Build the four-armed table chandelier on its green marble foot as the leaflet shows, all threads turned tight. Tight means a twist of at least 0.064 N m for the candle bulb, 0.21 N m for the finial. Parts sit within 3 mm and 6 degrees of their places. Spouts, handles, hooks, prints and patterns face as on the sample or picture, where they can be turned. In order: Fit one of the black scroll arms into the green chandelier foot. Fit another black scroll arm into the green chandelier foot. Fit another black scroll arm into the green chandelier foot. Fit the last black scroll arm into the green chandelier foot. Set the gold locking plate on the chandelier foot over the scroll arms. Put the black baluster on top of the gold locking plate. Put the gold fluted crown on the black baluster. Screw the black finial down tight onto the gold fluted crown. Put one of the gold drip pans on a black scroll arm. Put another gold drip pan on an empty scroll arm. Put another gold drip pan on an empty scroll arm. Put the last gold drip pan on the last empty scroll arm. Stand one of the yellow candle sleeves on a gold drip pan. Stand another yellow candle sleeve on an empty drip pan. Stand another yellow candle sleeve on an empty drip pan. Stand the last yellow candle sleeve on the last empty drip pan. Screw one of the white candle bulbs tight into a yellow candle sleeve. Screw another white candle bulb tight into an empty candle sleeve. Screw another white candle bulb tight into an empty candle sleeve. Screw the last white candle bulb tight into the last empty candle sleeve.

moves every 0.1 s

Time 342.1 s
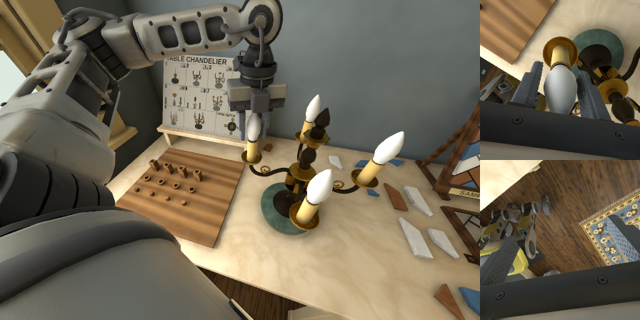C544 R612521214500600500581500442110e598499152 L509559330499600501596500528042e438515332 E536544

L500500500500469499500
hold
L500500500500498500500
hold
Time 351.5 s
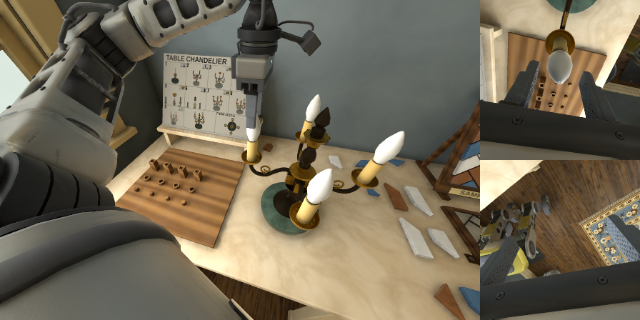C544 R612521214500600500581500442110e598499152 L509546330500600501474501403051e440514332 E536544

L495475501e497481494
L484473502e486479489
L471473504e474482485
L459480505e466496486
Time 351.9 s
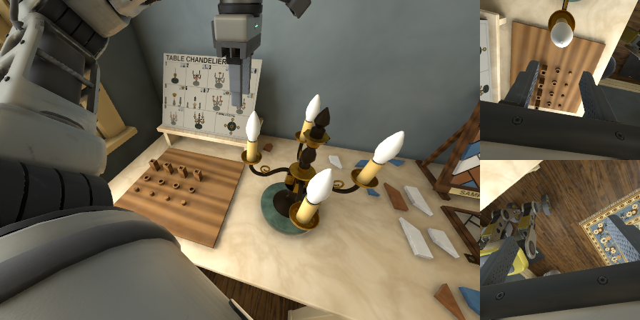C544 R612521214500600500581500442110e598499152 L499534331500600501474501403051e434506327 E536544

L454492505e464510488
L456507506e464518488
L463517505
L476519503
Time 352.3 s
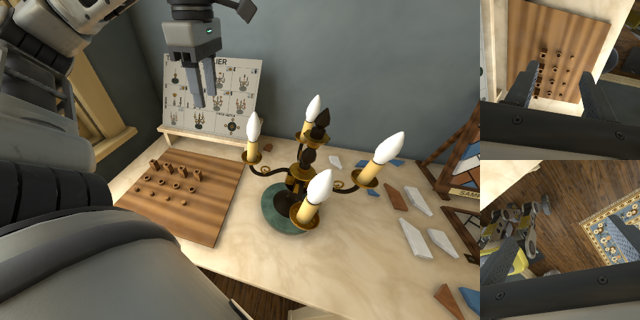C544 R612521214500600500581500442110e598499152 L481538333501600501474501403051e418513322 E536544

L489516501
L497509500
hold
hold
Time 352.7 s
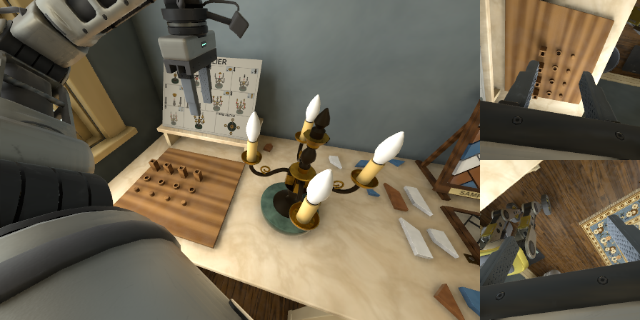C544 R612521214500600500581500442110e598499152 L480542333500600501474501403051e415516320 E536544

hold
hold
hold
hold
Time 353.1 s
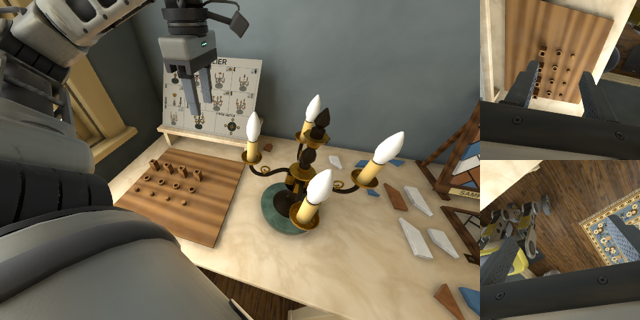C544 R612521214500600500581500442110e598499152 L480542333500600501474501403051e415516320 E536544

hold
hold
hold
hold
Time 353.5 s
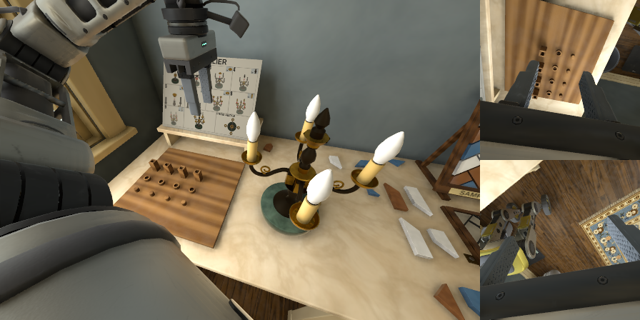C544 R612521214500600500581500442110e598499152 L480542333500600501474501403051e415516320 E536544

done
